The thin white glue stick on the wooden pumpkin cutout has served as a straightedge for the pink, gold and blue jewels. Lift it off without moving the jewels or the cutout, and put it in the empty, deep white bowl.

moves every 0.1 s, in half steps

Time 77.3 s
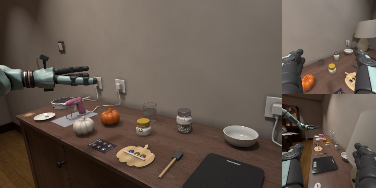C515 R592523326442507581581502558152t500408677i515590678m485590678e560481235 L446524433592507539539504408152t500592677i515409678m485409678e378464336

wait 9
L501500498
L509502494501504506500t500496500i500504500m500504500
L518504488502508514500t500493500i500508500m500508500
L528508481505512523500t500490500i500510500m500510500
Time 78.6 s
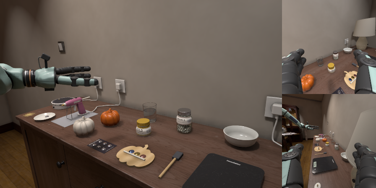C515 R592523326442507581581502558152t500408677i515590678m485590678e560481235 L447525432592509537537506407152t500589677i515412678m485412678e378464335

L537512475507514532500t500490500i500510500m500510500
L540516475507514535500t500491500i500510500m500510500
L539520476506516533500t500493500i500510500m500510500
L536524477506516533500t500494500i500510500m500510500
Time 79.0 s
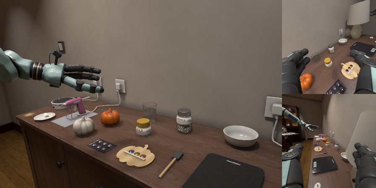C515 R592523326442507581581502558152t500408677i515590678m485590678e560481235 L455528427591528529525517405128t500577677i515426678m485426678e378463331

L535528478507516535500t500494500i500511500m500511500
L535530476506516533500t500493500i500511500m500511500
L535532478506516533500t500493500i500511500m500511500
L534534480508516533500t500492500i500511500m500511500
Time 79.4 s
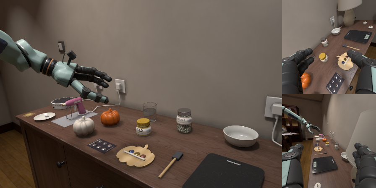C515 R592523326442507581581502558152t500408677i515590678m485590678e560481235 L463536421584551519506526404104t500568677i515441678m485441678e379462332

L531534481508516533500t500492500i500511500m500511500
L530536479506516533500t500491500i500511497m500511497
L530538482506516533500t500491500i500511492m500511492
L530540482506516533500t500491499i500511487m500511487
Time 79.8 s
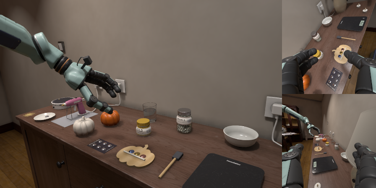C515 R592523326442507581581502558152t500408677i515590678m485590678e560481235 L469543417573567513490530405083t500559677i515453677m485453677e382463335

L529538484507516535500t500491499i500510485m500510485
L526540484507516535500t500491496i500510490m500510490
L526542484507516535500t500490491i500510495m500510495
L526544484507516532500t500490487i500510499m500510499
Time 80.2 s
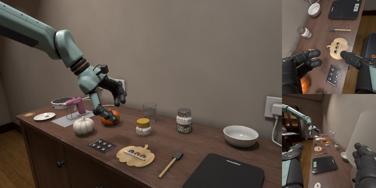C515 R592523326442507581581502558152t500408677i515590678m485590678e560481235 L475553413553584509469529409053t500545673i515469661m485469661e388464341

L525544486507516532500t500490486i500510499m500510499
L522546486507516535500t500490491i500510500m500510500
L522546486507516535500t500492496i500505500m500505500
L522548486507516535500t500493499i500504500m500504500
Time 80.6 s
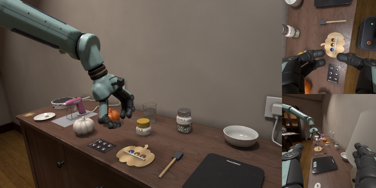C515 R592523326442507581581502558152t500408677i515590678m485590678e560481235 L479563410532594508452524415029t500532659i515480660m485480660e397465348

L520546490508514533500t500495500
L516540492507512527500t500494500i500502500m500502500
L510532493505510521500t500494500
L506522495503508517500t500494500
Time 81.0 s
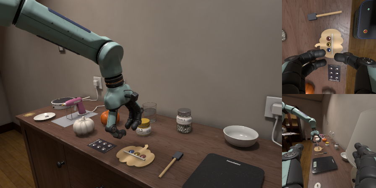C515 R593523326442507581581502558152t500408677i515590678m485590678e560481235 L482572409514599510440516421020t500525659i515482660m485482660e408467353

L505514496502506511500t500495500
L503506500t500498499i500502499m500502499
Lt500499500i500501500m500501500
Lt500499500i500499500m500499500
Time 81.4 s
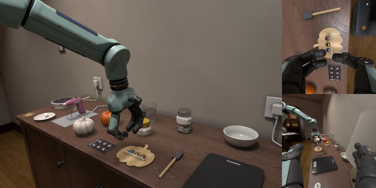C515 R592523326442507581581502558152t500408677i515590678m485590678e560481235 L483574408509599511438514423014t500520659i515483660m485483660e411468354

Li500499500m500499500
Lt500499500
L507510493
L520524482
L530542475
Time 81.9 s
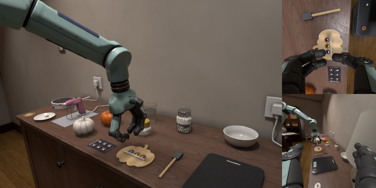C515 R592523326442507581581502558152t500408677i515590678m485590678e560481235 L485576407509599510438514423014t500519659i515482660m485482660e412469354

L534554473
L530562475
L522558484
L511548491
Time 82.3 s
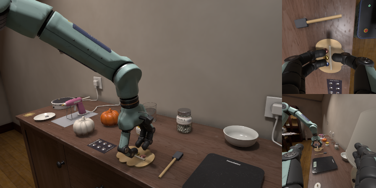C515 R593523326442507581581502558152t500408677i515590678m485590678e560481235 L491588402509599511437514423014t500519659i515482660m485482660e420471357

L502534497
L500520500
L498512499
L498508499
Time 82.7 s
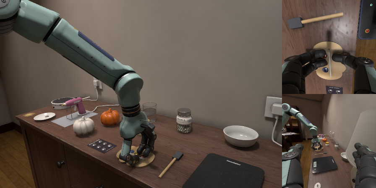C515 R592523326442507581581502558152t500408677i515590678m485590678e560481235 L492593401509599511438514423014t500519659i515482660m485482660e422473359

hold
hold
Lt500499500i500501500m500501500
Lt500495500i500505500m500505500
hold
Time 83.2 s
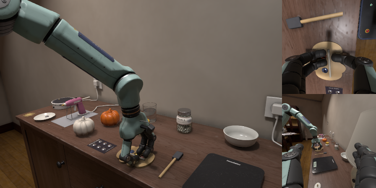C515 R592523326442507581581502558152t500408677i515590678m485590678e560481235 L491594401509599511438514423011t500517658i515484660m485484660e422473359

Lt500496500i500505500m500505500
Lt500497500i500505500m500505500
Lt500497500i500505500m500505500
Lt500497500i500505500m500505500
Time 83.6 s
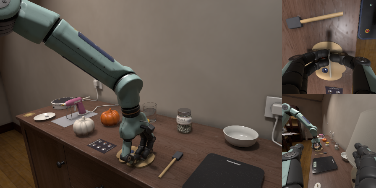C515 R592523326442507581581502558152t500408677i515590678m485590678e560481235 L491594401509599511438514423000t500513658i515490660m485490660e422473359

Lt500501500i500500501m500500501
Lt500499499i500501499m500501499
Lt500498498i500502498m500502498
hold
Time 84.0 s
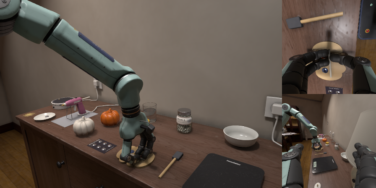C515 R592523326442507581581502558152t500408677i515590678m485590678e560481235 L491594401509599511438514423000t500513659i515491660m485491660e422473359

Lt500497499
hold
hold
L500492500t500497498
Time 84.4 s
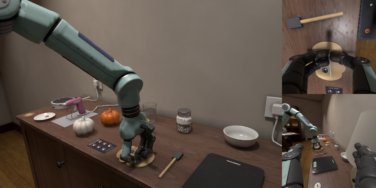C515 R592523326442507581581502558152t500408677i515590678m485590678e560481235 L491594401509599511438514423000t500513659i515491660m485491660e422473359

L500484500
L500474500
L500466500
L500456500
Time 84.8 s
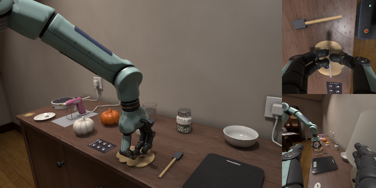C515 R592523326442507581581502558152t500408677i515590678m485590678e560481235 L491588401509599511438514423000t500513659i515491660m485491660e420472358

L500454500
L500472500
L500490500
hold
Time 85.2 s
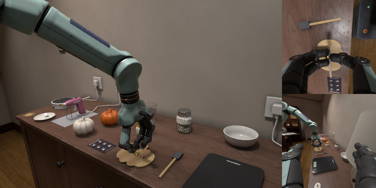C515 R592523326442507581581502558152t500408677i515590678m485590678e560481235 L491583401509599511438514423000t500513659i515491660m485491660e418470356

hold
hold
L510484503500494497500
L524466505497486493500
L541450508497478488500
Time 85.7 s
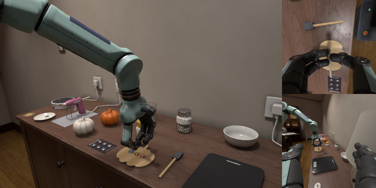C515 R592523326442507581581502558152t500408677i515590678m485590678e560481235 L494579402511599510442515420000t500513659i515491660m485491660e418470355

L556444511496474485500
L569444513496470482500
L576450515494470481500
L580458515496470482500
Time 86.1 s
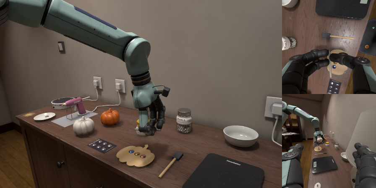C515 R592523326442507581581502558152t500408677i515590678m485590678e560481235 L508568405521597510462518409000t500513659i515491660m485491660e421470355

L584466516497470480500
L587472516497470480500
L587478516497470480500
L587482516497470480500
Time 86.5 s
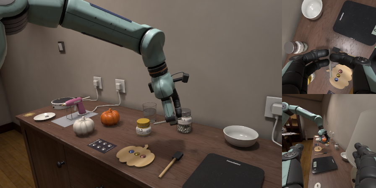C515 R592523326442507581581502558152t500408677i515590678m485590678e560481235 L526561408531594513485518403000t500513659i515491660m485491660e431473356

L589484517495470479500
L589488517495470479500
L589492517497470480500
L590494515497470480500
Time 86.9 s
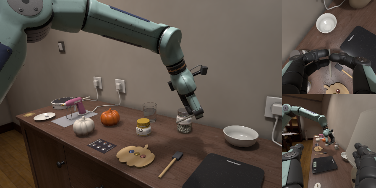C515 R592523326442507581581502558152t500408677i515590678m485590678e560481235 L545559412540590518510515402000t500513659i515491660m485491660e442478357

L592496516497470480500
L590502518497470480500
L592504516497470480500
L590508515497470480500
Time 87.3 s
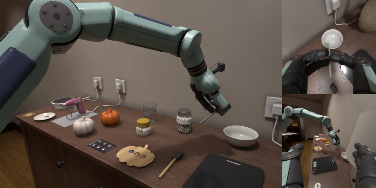C515 R592523326442507581581502558152t500408677i515590678m485590678e560481235 L565558416547585524533509406000t500513659i515491660m485491660e456486356

L587510516497470480500
L576512515497474483500
L561512512499480487500
L541510508500486490500t500496497i500502499m500502499
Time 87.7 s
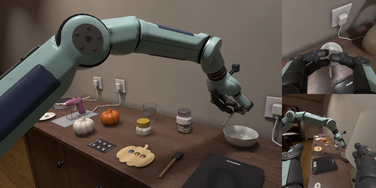C515 R593523326442507581581502558152t500408677i515590678m485590678e560481235 L581561419551580531550502414000t500513659i515491660m485491660e469495354

L525506506500490493500
L512504504
hold
hold
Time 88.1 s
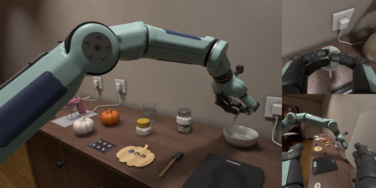C515 R593523326442507581581502558152t500408677i515590678m485590678e560481235 L585562419552579533554500416000t500513658i515490660m485490660e472498353

hold
L515512510499500502500
L530528519498500503500
L536554521495500507500
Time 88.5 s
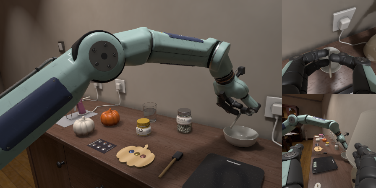C515 R592523326442507581581501558152t500408677i515590678m485590678e560481235 L588564421551580533554500416000t500513658i515490660m485490660e476504354

L532564518495500507500
L521564512497500505500
L511556508
L503542502
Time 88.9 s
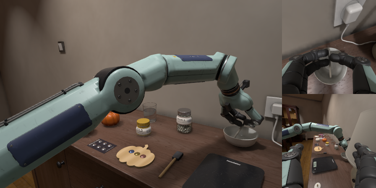C515 R593523326442507581581502558152t500408677i515590678m485590678e560481235 L593578424547583530554500416000t500513658i515490660m485490660e484521357

L500526500500500500500
L500514500
hold
hold
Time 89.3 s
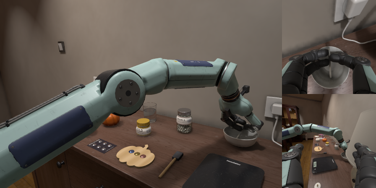C515 R593523326442507581581502558152t500408677i515590678m485590678e560481235 L593581424547583530554500416000t500513658i515490660m485490660e484522357

hold
Lt500498499i500501500m500501500
Lt500500499i500501500m500501500
Lt500501500i500499500m500499500
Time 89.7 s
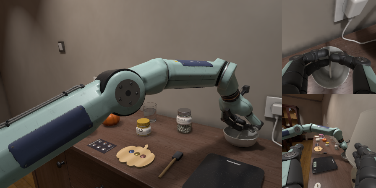C515 R592523326442507581581502558152t500408677i515590678m485590678e560481235 L593581424547583530554500416000t500513658i515490660m485490660e484522357

hold
Lt500502500i500498500m500498500
Lt500504500i500495500m500495500
Lt500505500i500494500m500494500
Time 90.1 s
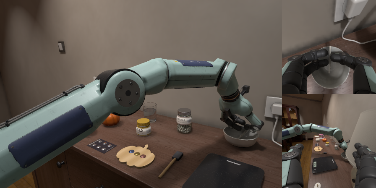C515 R592523326442507581581502558152t500408677i515590678m485590678e560481235 L593581424547583530554500416006t500516658i515487660m485487660e484521357

Lt500503500
hold
hold
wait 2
L498488499t500503501i500497500m500497500
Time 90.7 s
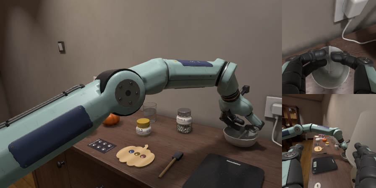C515 R593523326442507581581502558152t500408677i515590678m485590678e560481235 L593581424547583530554500416012t500518658i515483660m485483660e484521357

L497474498t500506501i500494500m500494500
L492452494t500509501i500491500m500491500
L483436490t500511500i500489500m500489500
L471422482t500512501i500489500m500489500
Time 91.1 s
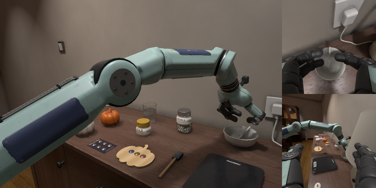C515 R593523326442507581581502558152t500408677i515590678m485590678e560481235 L590570423547583530554500416033t500529659i515473660m485473660e482516356

L460418474t500511503i500489503m500489503e458414490
L451424469t500511508i500489508m500490508
L447436467t500507507m500492508
L454454472t500503504i500495505m500495505
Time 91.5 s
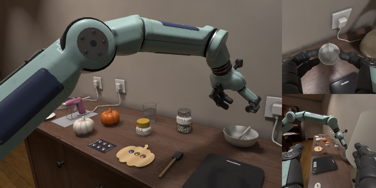C515 R592523326442507581581502558152t500408677i515590678m485590678e560481235 L580555416548582531554500416058t500541667i515460668m485461668e471496353

L464472479t500502502
L481488489t500502501
L493496495t500500499
hold
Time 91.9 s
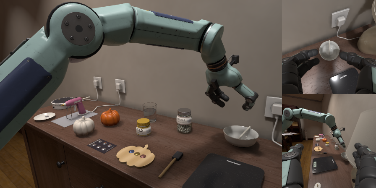C515 R593523326442507581581502558152t500408677i515590678m485590678e560481235 L577553414547583530554500416060t500542668i515459669m485459669e466490351

Lt500499500
hold
hold
hold
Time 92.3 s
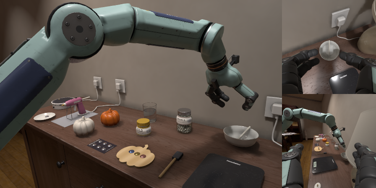C515 R593523326442507581581502558152t500408677i515590678m485590678e560481235 L577553414547583530554500416060t500542668i515459669m485459669e466490351

hold
hold
hold
hold
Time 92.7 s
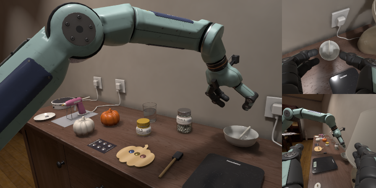C515 R592523326442507581581502558152t500408677i515590678m485590678e560481235 L577553414547583530554500416060t500542668i515459669m485459669e466490351

done
